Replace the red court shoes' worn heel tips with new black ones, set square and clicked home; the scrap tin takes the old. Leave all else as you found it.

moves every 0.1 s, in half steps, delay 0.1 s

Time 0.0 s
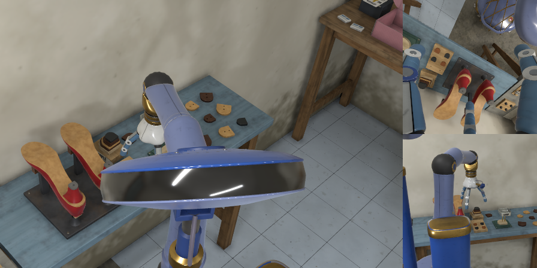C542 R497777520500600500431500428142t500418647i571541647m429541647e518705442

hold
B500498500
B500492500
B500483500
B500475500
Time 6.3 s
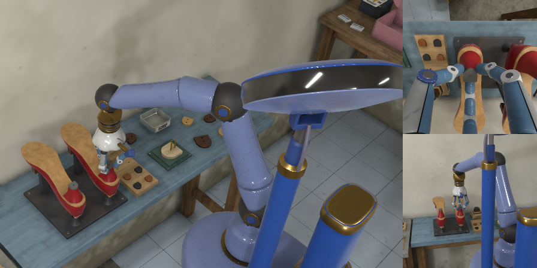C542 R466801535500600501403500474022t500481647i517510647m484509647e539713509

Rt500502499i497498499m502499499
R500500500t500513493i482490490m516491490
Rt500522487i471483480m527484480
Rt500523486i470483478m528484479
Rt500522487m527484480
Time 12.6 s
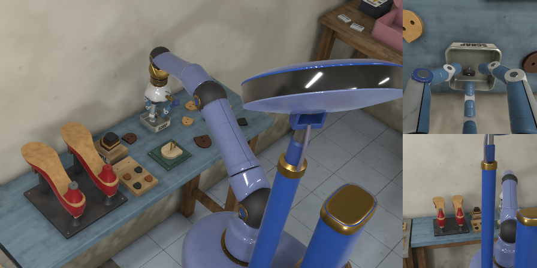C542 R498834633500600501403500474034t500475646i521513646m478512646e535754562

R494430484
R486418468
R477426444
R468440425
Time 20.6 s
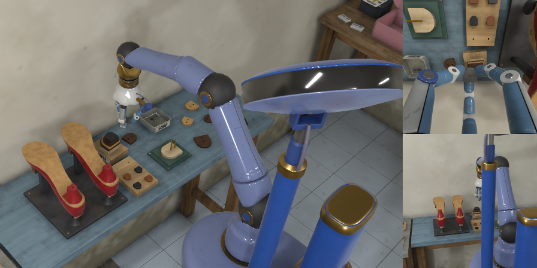C542 R477801586500600499403500475016t500483646i514509645m487506645e534722530

R540526592
R540526592
R540526592
R538528591
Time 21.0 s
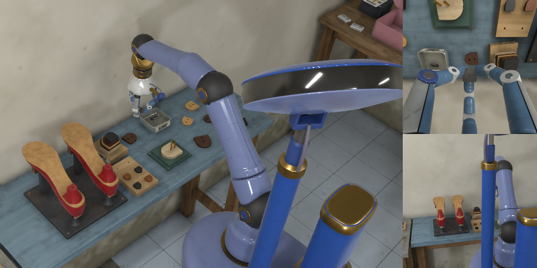C542 R486807606500600499403500475016t500483646i514509645m487506645e534730541

R539532589
R537544584
R533556574
R522568554
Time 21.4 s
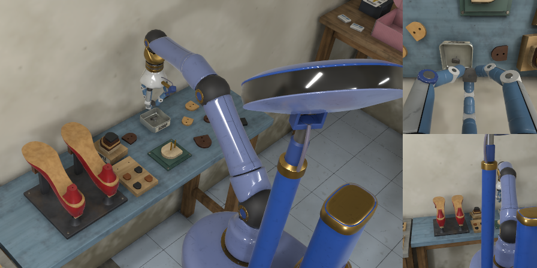C542 R495816625500600499403500475016t500483646i514509645m487506645e535742555

R512576532
R502566514
R498550504
R500526500
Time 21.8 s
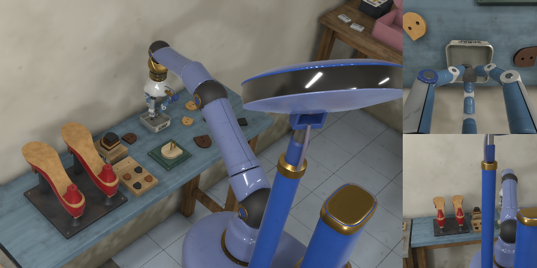C542 R497831632500600499403500475016t500483646i514509645m487506645e535753561

hold
hold
hold
R498510499t500523487i474482480m529486479
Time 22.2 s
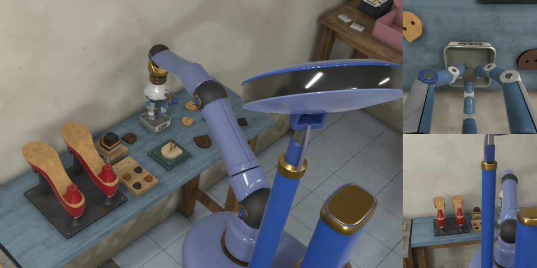C542 R497833632500600500403500475016t500483646i514509645m487506645e535753562

R497518501t500508497i490493495m511495495
R497514501t500499500i500500501m499500500
Rt500499500i500501500m499500500
Rt500499499i501501499m499500499
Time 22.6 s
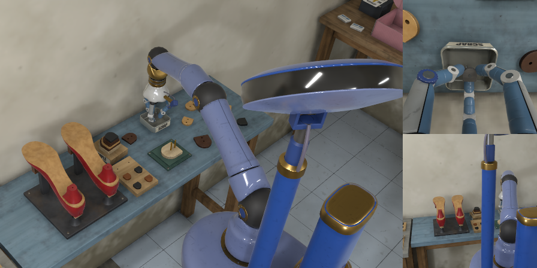C542 R497835632500600500403500475020t500481646i516510646m485507646e534755562

R500496500t500499499i501501499m499501499
R500486500t500496500i504502500m495503500
R501474498t500494500i505502500m494505500
R501458494t500496501i504501501m495504501
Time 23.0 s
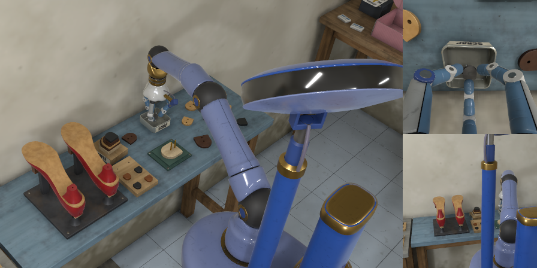C542 R497833632500600500403500475027t500478646i518512646m482508646e534754562

R499446487e497470481
R494442460
R490448434m500501500
R490456419
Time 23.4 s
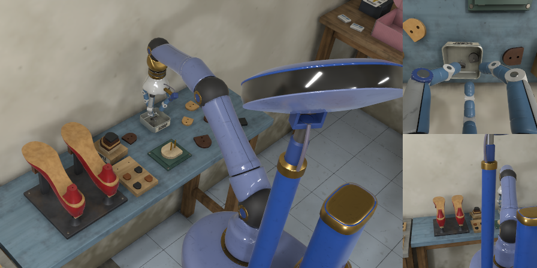C542 R496822626500600500403500475034t500475647i522513646m478511646e535746557

R489466416m500501500
R490474428
R492480444
R497490468
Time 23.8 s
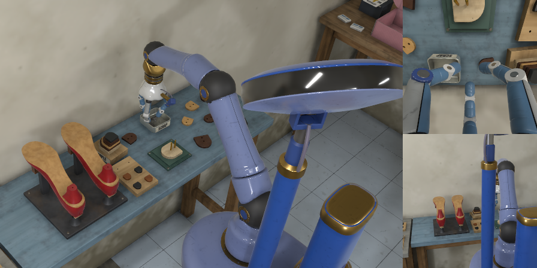C542 R493815609500600501403500475034t500475647i522513646m479512646e536731544

hold
R500500500
hold
hold
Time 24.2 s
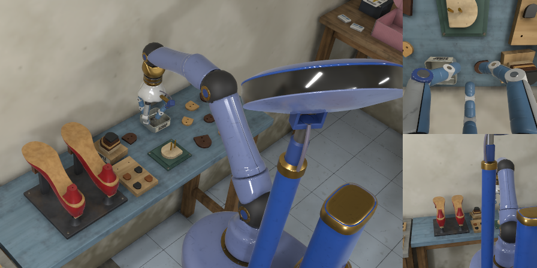C542 R493814606500600500403500475034t500475647i522513646m479512646e537728542

Rt500492503i507504503m493504503
Rt500475505i523513505m477513505
Rt500457503i539522503m461522503
Rt500457498i541523497m459523497
Rt500469495i528516495m472516495
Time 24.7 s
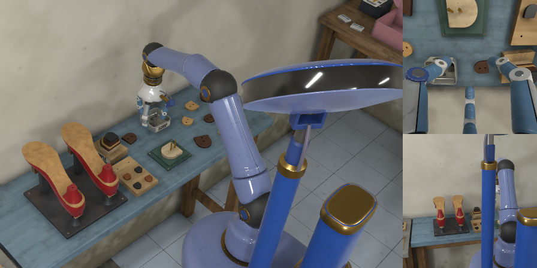C542 R493814606500600500403500475084t500449652i543525652m457525652e537729542

Ri514508495
Rt500494498
hold
hold
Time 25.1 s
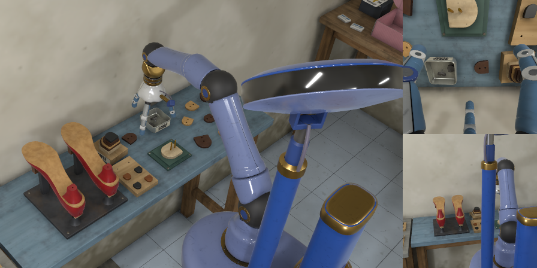C542 R493814606500600500403500475142t500419647i570540647m430540647e537729542

R498502486t500507500i496498500m503499500
R495506472501500503500t500512500i491495500m508496500
R495510463t500511499i489494500m509495499
R495510461502500501500t500508499i490494500m509495499
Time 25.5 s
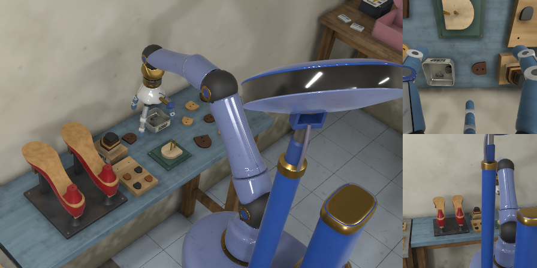C542 R492815603499600500403499475136t500425647i566538647m434538647e537727540

R494512454502500501500t500506500i490494500m509495500
R493512447501500503500t500505500i490494500m510494500
R493514447501500503500t500505500i490494500m510494500
R493514447502500501500t500506500i490494500m510494500
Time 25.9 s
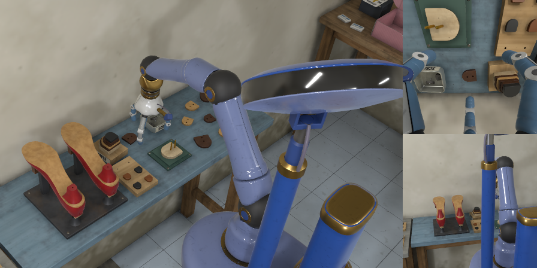C542 R491818593498600502403498475110t500435647i553530647m446532647e539722534

R493514447502500501500t500507500i490494500m510494500
R493516447t500508500i490494498m510494500
R493518447501500503500t500509500i490494494m510494496
R492520448t500509500i490494490m510494491
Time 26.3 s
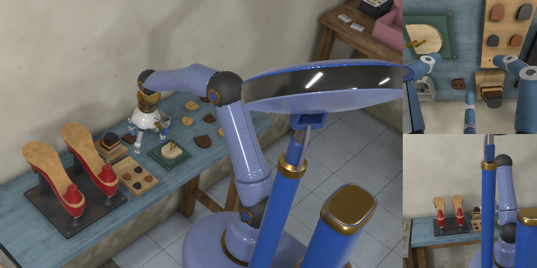C542 R489821581497600503403498474086t500444647i541523646m458524647e540719528

R493522456t500508500i489494488m510494488
R496526465502500501500t500510496i496498494m509495490
R498528475t500512491i496498496m504498494
R499526482t500512488m503498497
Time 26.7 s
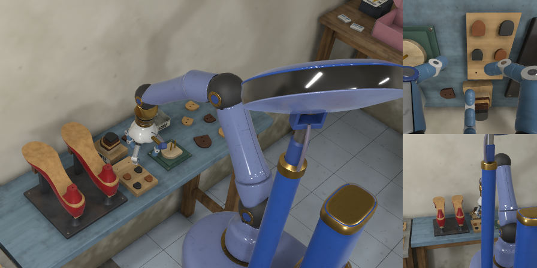C542 R487827572495600505403497475058t500455646i528516634m471516635e539717524

R499524488t500511491i499500499m500500499
R498518490t500509499i493496496m508496497
R500510496t500496503i499499499m501500500
Rt500498499m500500501
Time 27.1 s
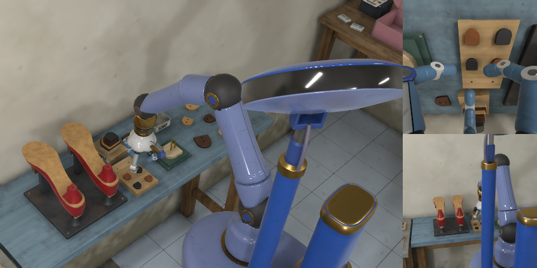C542 R487832568495600505403497475043t500470635i526515632m475515632e538718524

R500500500t500501496
Rt500505496i494497497m506496497
Rt500511495i485491492m515491491
Rt500501499i500500501m499500500
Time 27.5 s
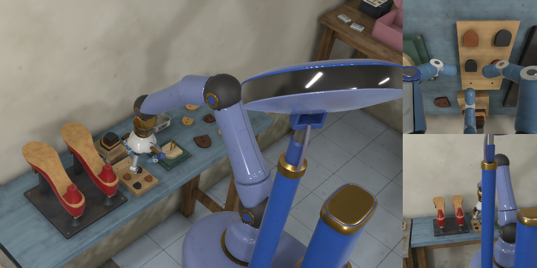C542 R487832568495600505403497475041t500470633i524514631m476514632e537718524

R500512500t500504501i501501504m499501504
R501534498501500503500i500500505m499500505
R499542497t500504501i497499502m502499502
R499528497t500505500i496498500m504498500
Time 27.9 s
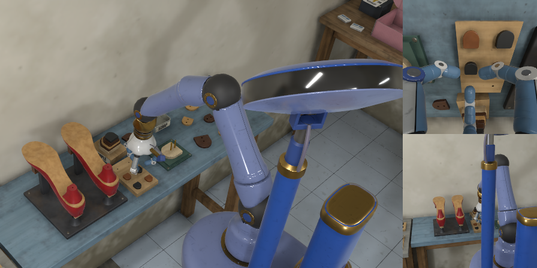C542 R487836568495600505403496475030t500476633i520511632m480511632e536719525

R501514498t500506500i495497500m504498500
Rm504498500
Rt500499500i500499500m502499500
Rt500506495i490494492m509494493
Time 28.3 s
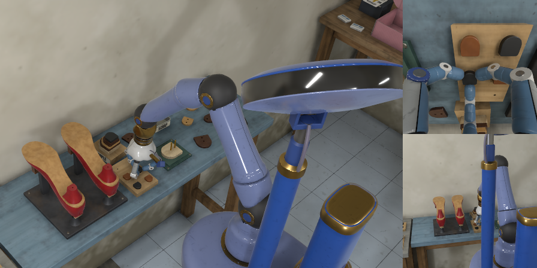C542 R487840568494600505403496475021t500481633i515509633m484509633e535720526

Rt500514490i481489484m518489485
Rt500519486i475486477m524486478
Ri476486478m523487479
hold
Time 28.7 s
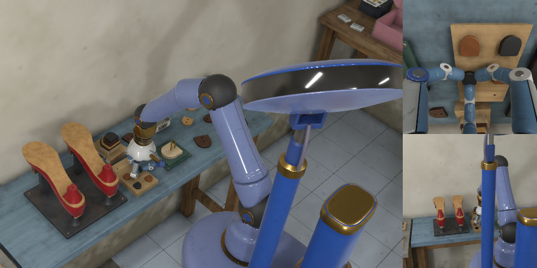C542 R487840568494600505403496475018t500482632i514509632m485508632e535721526

hold
hold
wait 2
R500488500
R500474500
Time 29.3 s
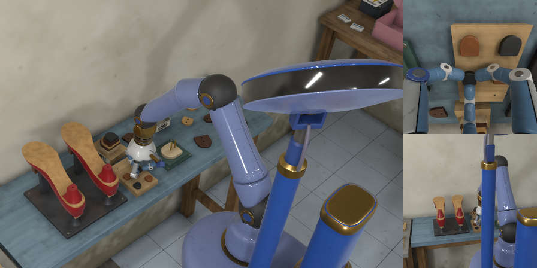C542 R487840568494600505403496475018t500482632i514509632m485508632e535720526

R499456497
R495438491
R486420476
R478410466
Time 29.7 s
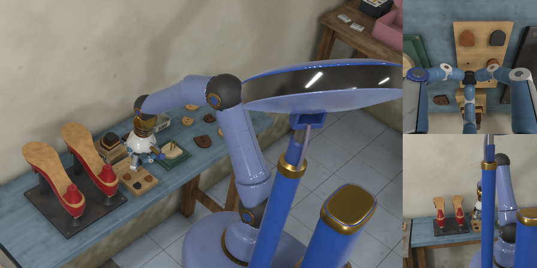C542 R486828566494600506403496475018t500482632i514509632m485508632e539717523

R478406462
R476404461
R474404460
R471408457499500497500
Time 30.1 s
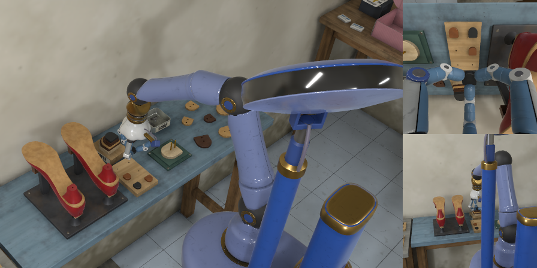C542 R481807558494600506403496475018t500482632i514509632m485508632e545712513

R464424443
R458446431
R457476429
R461500435
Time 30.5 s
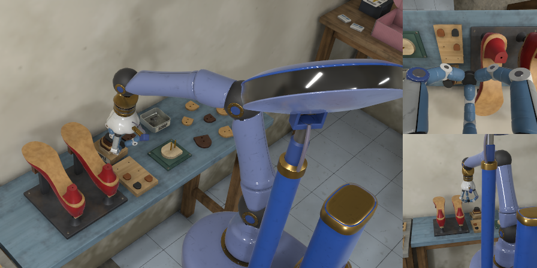C542 R472792545495600506403497475018t500482632i514509632m485508632e547710508

R467508451
R480506467
R492504483
hold
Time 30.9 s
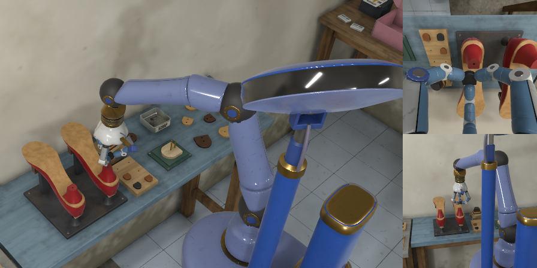C542 R466794535495600506403497475018t500482632i514509632m485508632e544710506

R500500500
hold
R498502499t500517487i477485477m524488479
R496514494502504496500
R493526490505508493500
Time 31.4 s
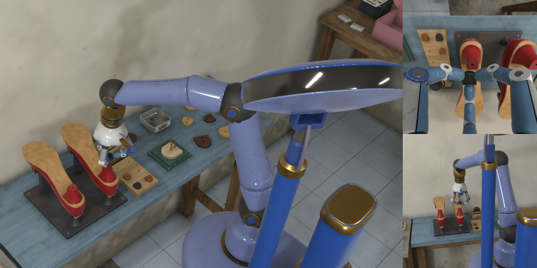C542 R466794535495600505403497475018t500482632i514509632m485508632e544711506

R494524493505506493500
R499516497
R499510502
R499506502
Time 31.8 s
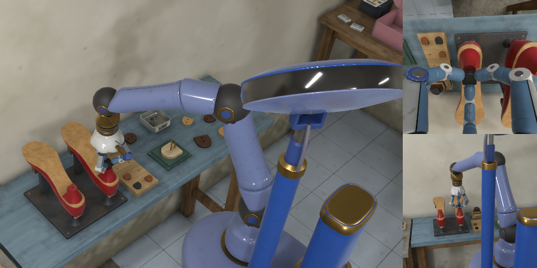C542 R465799533499600508402501479018t500482632i514509632m485508632e540712507

R499506502
R500508500
R500506500
hold
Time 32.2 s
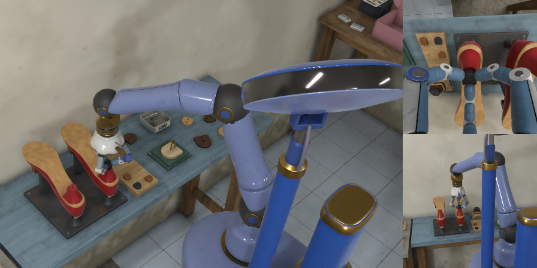C542 R465800534499600508402501479018t500482632i514508632m485508632e540712507

R500504500
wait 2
R500510500
R500518500
R500520500
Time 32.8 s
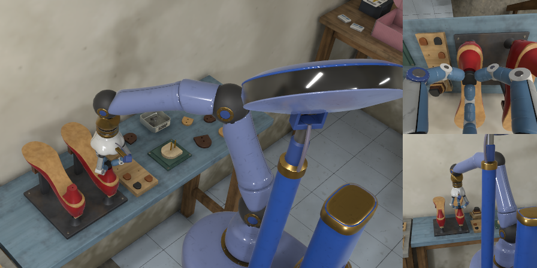C542 R465801534499600508402501478018t500482632i514509632m485508631e540712507

R500524500
R500526500i476486478m524487479
R500522500
R502522501
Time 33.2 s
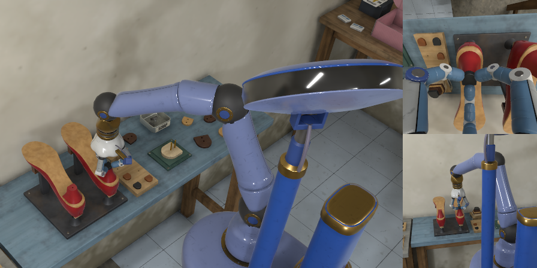C542 R465803534499600509402501478019t500482631i514509631m485508631e539712507

R502520501498500499500
R500512500
R500504500
R500498500
